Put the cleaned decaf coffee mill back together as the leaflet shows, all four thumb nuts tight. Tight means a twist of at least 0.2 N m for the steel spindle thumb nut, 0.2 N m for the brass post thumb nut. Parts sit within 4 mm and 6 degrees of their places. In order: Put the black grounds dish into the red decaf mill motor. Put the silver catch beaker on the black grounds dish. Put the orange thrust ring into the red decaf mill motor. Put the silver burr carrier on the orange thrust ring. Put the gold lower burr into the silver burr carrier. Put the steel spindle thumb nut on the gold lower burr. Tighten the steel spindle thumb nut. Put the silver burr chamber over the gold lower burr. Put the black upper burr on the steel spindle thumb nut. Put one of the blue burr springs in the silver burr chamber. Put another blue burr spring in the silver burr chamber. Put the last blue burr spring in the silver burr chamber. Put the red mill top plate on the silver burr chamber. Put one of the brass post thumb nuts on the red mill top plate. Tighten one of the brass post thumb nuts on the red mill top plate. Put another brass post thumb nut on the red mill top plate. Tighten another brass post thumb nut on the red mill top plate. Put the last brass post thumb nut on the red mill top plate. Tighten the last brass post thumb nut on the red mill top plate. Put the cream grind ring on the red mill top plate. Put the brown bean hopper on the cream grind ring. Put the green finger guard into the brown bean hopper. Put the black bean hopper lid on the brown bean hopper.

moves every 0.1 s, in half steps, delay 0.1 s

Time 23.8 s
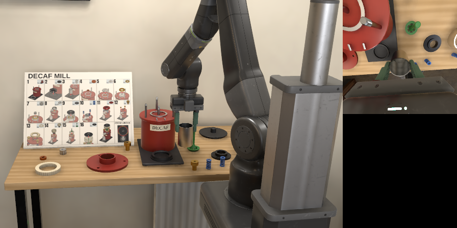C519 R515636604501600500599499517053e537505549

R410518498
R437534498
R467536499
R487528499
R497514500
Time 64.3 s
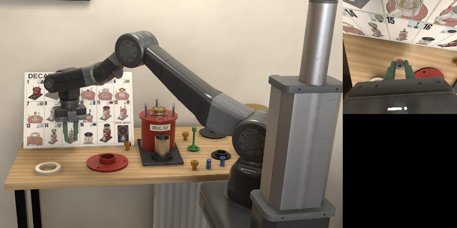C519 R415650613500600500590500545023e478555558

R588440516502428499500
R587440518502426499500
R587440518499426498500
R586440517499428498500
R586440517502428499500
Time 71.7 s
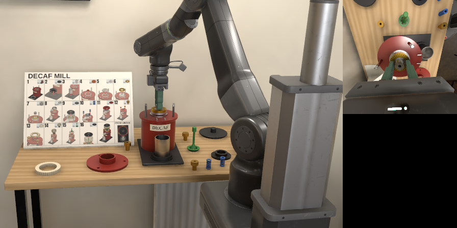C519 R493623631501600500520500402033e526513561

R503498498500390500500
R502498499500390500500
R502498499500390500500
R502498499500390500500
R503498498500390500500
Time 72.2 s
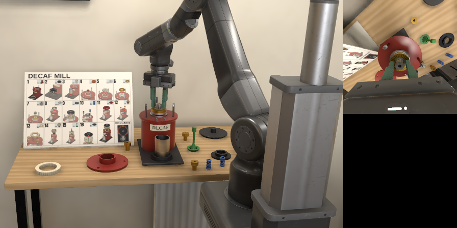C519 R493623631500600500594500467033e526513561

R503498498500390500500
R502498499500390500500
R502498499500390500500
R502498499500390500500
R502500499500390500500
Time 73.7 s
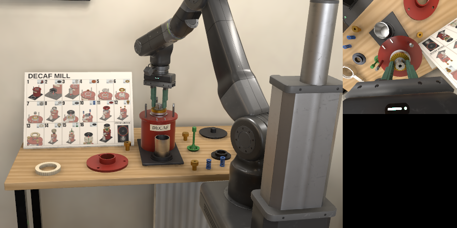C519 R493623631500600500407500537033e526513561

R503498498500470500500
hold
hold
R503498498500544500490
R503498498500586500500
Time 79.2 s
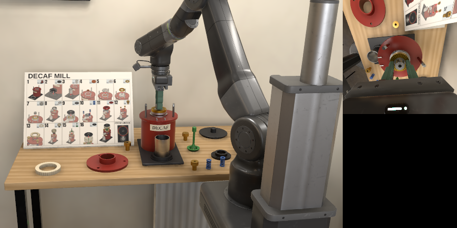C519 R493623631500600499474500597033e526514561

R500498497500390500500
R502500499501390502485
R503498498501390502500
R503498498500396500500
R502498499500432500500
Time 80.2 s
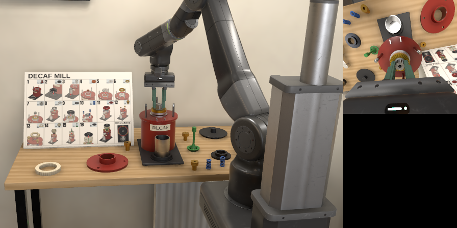C519 R493623631500600500400500496023e526514561

R503498498500586500500
R503498498500602500500
R503498498500604500500
R503498498500604500500
R503498498500602500500
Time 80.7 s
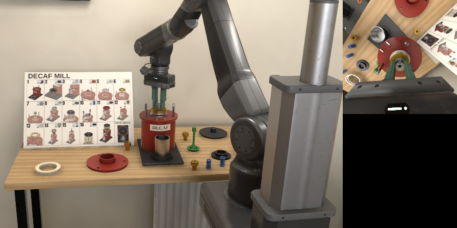C519 R493623631500600500421500561023e526513561

R503498498500602500500
R503498498500604500500
R503498498500604500500
R503498498500604500500
R503498498500604500500
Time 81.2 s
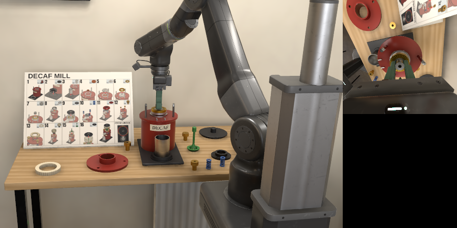C519 R493623631500600500505500600023e526513561

R503498498500604500500
R503498498500602500500
R503498498500602500500
R503498498500604500500
R503498498500604500500
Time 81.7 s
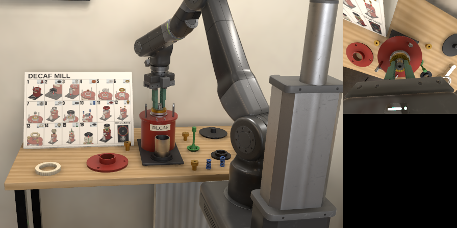C519 R493623631500600500585500552023e526513561

R503498498500604500500
R503498498500604500500
R503498498500604500500
R503498498500602500500
R503498498500602500500
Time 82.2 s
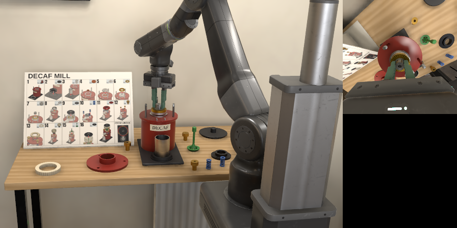C519 R493623631500600500595500468023e526513561

R503498498500604500500
R503498498500604500500
R503498498500604500500
R503498498500604500500
R502498499500604500500
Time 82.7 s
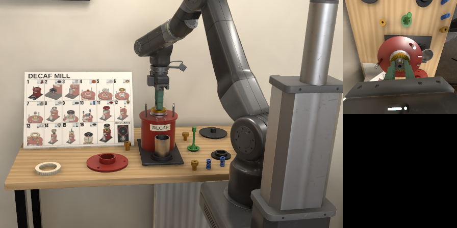C519 R493623631500600500527500404023e526514561

R502498499500602500500
R502498499500596500510
R502498499500558500500
R502498499500510500500
R502498499500454500500
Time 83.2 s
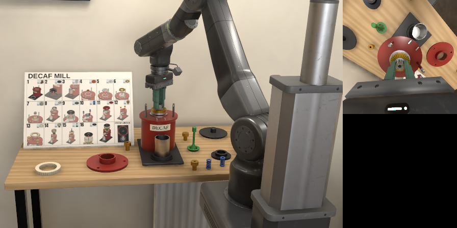C519 R493623631500600500439500421023e526514561

R502498499500410500500
R503498498500392500500
R502498496500390500500
R503498498500390500500
R502500499500390500500
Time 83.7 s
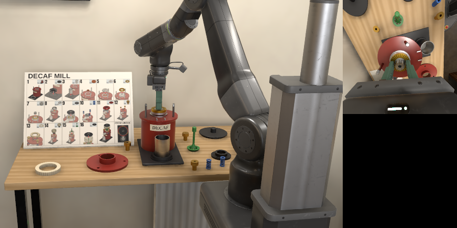C519 R493623631500600500499500400033e526514561

R502500499498390501500
R502498499498390501500
R502498499501390502500
R500498497501390502500
R502498496500390500500
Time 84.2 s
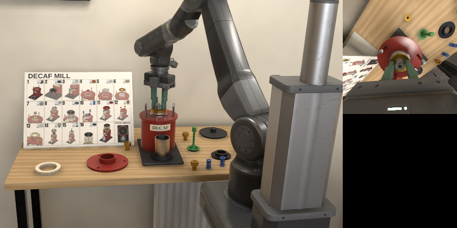C519 R493623631500600500586500448033e526514561

R502498499500390500500
R502498499500390500500
R502498499500390500500
R503498498500390500500
R503498498500390500500
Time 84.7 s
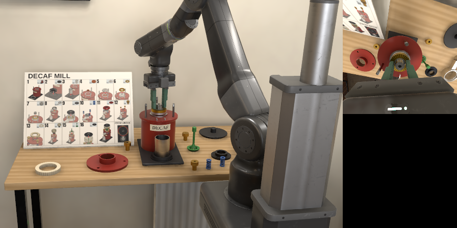C519 R493623631500600500583500556033e526514561

R502498499500390500500
R502498499501390502500
R502500499501390502500
R503498498500390500500
R502498499502390499500
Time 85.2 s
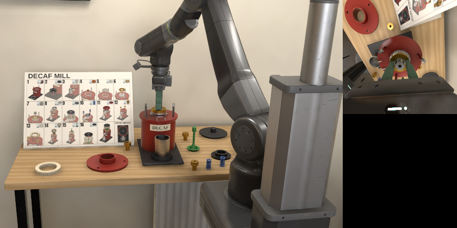C519 R493623631500600500495500600033e526514561

R502498499500390500500
R502498499500390500500
R502498499501390502485
R502498496501390502500
R503498498500396500500
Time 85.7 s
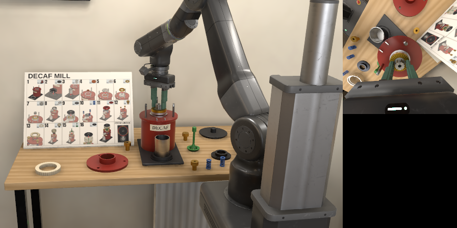C519 R493623631500600500412500547033e526514561

R502498499500432500500
R502500499500470500500
hold
hold
R503500498500500500500
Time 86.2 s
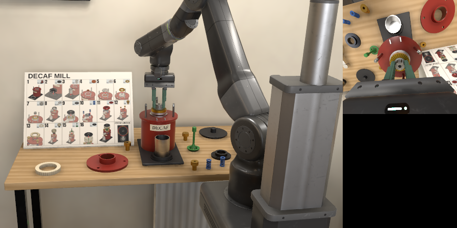C519 R493623631500600500400500495024e526514561

R503500498500500500490
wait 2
R503500498500544500500
R503500498500586500500
R503500498500602500500
R503500498500604500500
R503500498500606500500
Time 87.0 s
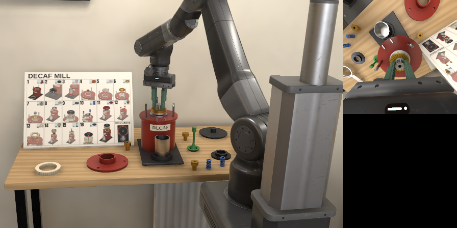C519 R493623631500600500410500544024e526514561

R503500498500604500500
R503500498500604500500
R503500498500604500500
R503500498500604500500
R503500498500604500500
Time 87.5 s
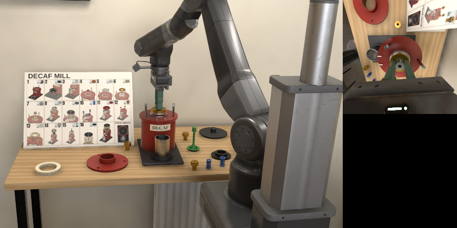C519 R493623631500600500486500599024e526513561

R503500498500604500500
R503500498500604500500
R503500498500604500500
R503500498500604500500
R503500498500604500500
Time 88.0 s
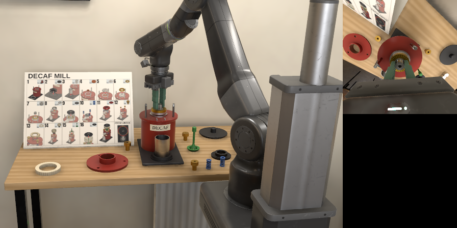C519 R493623631500600500574500568024e526514561

R503500498500604500500
R503500498500604500500
R503500498500604500500
R503500498500604500500
R503500498500604500500
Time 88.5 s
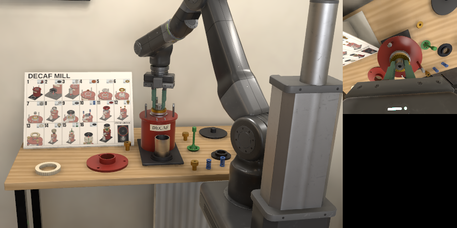C519 R493623631500600500597500477024e526514561

R503500498500604500500
R503500498500604500500
R503500498500604500500
R503500498500604500500
R502500499500604500500
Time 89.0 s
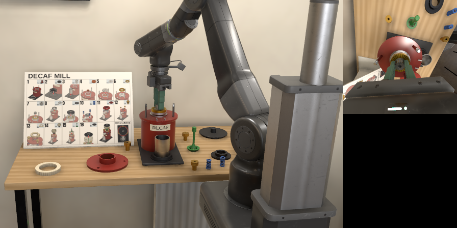C519 R493623631500600500546500411024e526514561

R500498497500600500500
R500498497500576500500
R502498499500550500490
R503498498500538500490
R503498498500536500500
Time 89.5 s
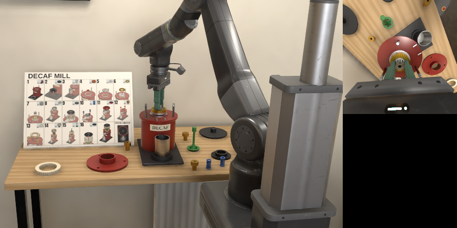C519 R493623631500600500463500407024e526514561

R502498499501536502500
R502498499501534502500
R502498499500522500500
hold
hold
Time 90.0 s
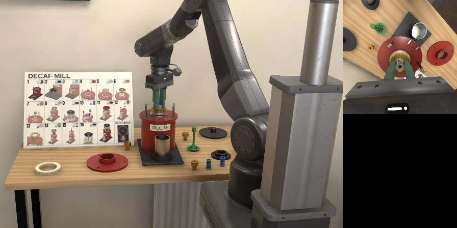C519 R493623631500600500439500421024e526514561

hold
hold
R502498499500500500510
R502498499500500500509
hold
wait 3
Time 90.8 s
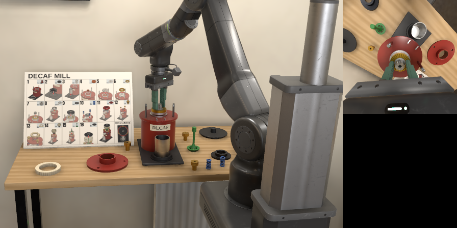C519 R493623631500600500437500422033e526514561

R503490498
R502472499
R505452496
R512440496
R532448497500504500500
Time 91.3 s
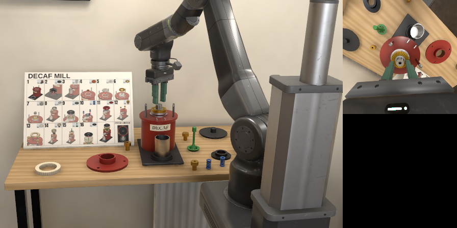C519 R493616631500600500437500422033e528512559

R558466495500510500500
R581486493500514500540
R596500490500514500540
R603512490500516500540
R603520490500516500540
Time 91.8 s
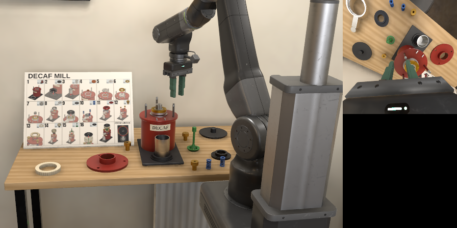C519 R512611629500600500430500429035e537506554

R599530490500516500540
R596542490502514499535
R595548491502514499500
R592550491500514500500
R592550491499514498500
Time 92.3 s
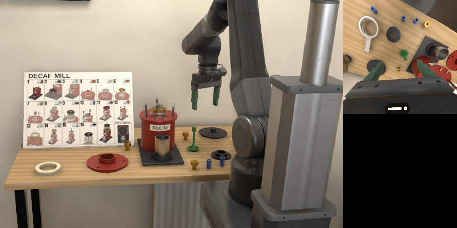C519 R539622628499600500420499440102e547505555

R592550491500514497500
R592550491502514499500
R592550491500514500500
R592550491500514500500
R590550492502514499500
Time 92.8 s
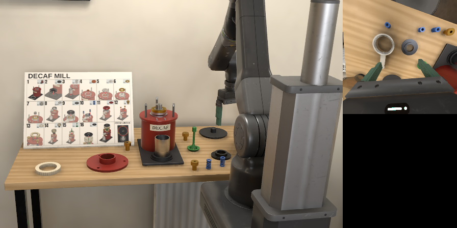C519 R564636626499600499413499451102e555508564

R580554492502514499500
R563564492499510498500
R540560494499506498500
R518542497
R503522498
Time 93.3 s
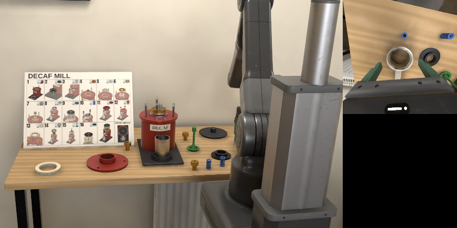C519 R580652625500600499409499459102e564515576

R499508498502500499500
hold
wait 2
R499498498
R496498498
hold
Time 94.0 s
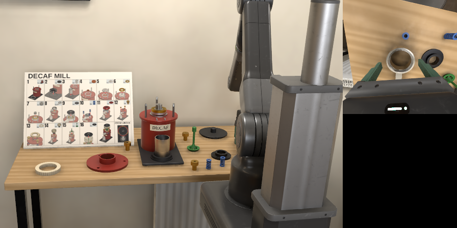C519 R580653625500600500409500459102e564517578

hold
R499498498
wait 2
R499514498
R499528498
R499536498
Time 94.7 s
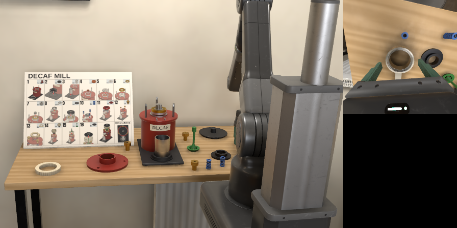C519 R580654625500600500409500459102e564517578

R499534498500500500479
R499524498
R499512498
hold
hold
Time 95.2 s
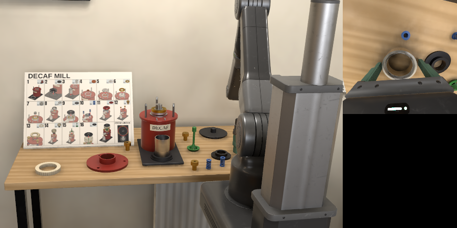C519 R580662625500600500409500459102e563522584

R500498497500500500492
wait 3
R497476500500498500500
R490450500500490500500
R471426501503472500500
R454414501501454502500
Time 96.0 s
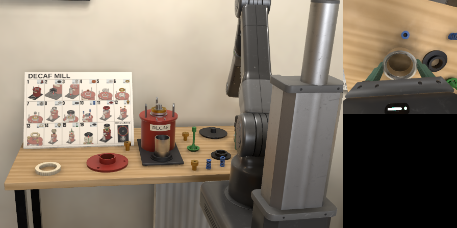C519 R579657625500600499410500456086e563519581

R441410503500442500500
R435414505500436500500
R432416505500434500500
R434416504500432500500
R434416504501432502500
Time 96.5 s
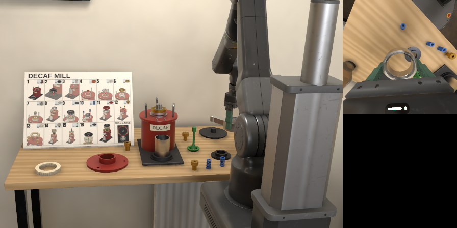C519 R563635626500600500445500417086e556508564

R432418505501432502500
R432418505500432500500
R432424505498432501500
R431442503498430501500
R431462503500430500500
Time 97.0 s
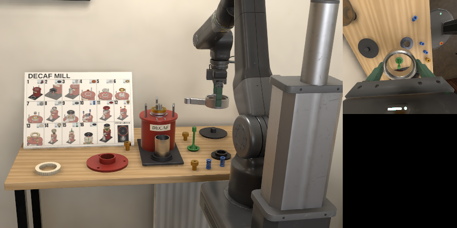C519 R545613627500600500506500400086e551502551

R431480503501430502500
R432492505501430502500
R432496505498430501500
R431496503498430501500
R431496503501430502500
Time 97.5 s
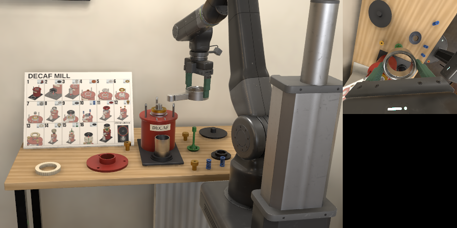C519 R526608628501600500567499426086e545503551

R431496503501430502500
R431496503500430500500
R434496504498430501500
R434496504500430503500
R434498504501432502500
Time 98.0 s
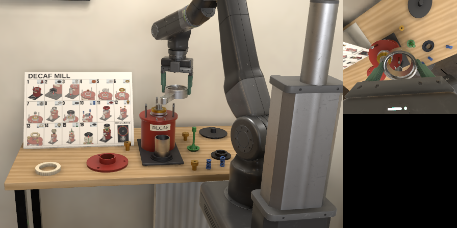C519 R509608630501600500597499477086e537506553

R440508502500440500500
R454524501500452500500
R474550501500470500500
R490570500500486500500
R499560498
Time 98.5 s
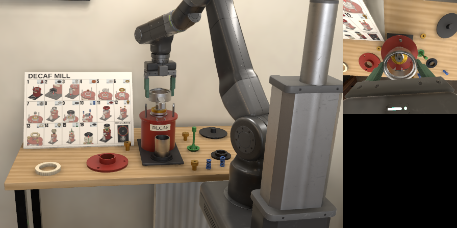C519 R493614631501600500595499532086e528511557

R500532497
R502510496
hold
hold
R503498500498500501500
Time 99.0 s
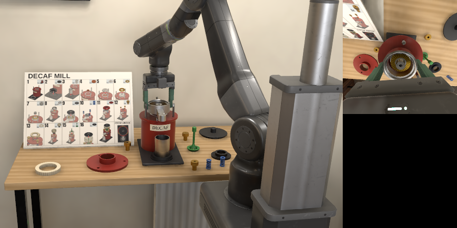C519 R492623630501600500594499534086e526513560

hold
hold
R502496496500498500500
R502498496
R503502498
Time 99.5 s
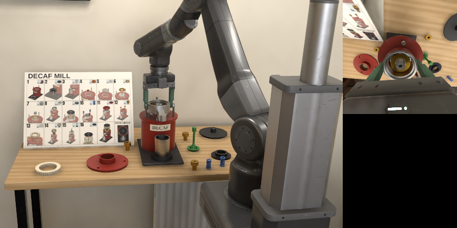C519 R492623631500600500594500534086e526514561

R502506499
R502508499
R502508499
R503506498
R503506498
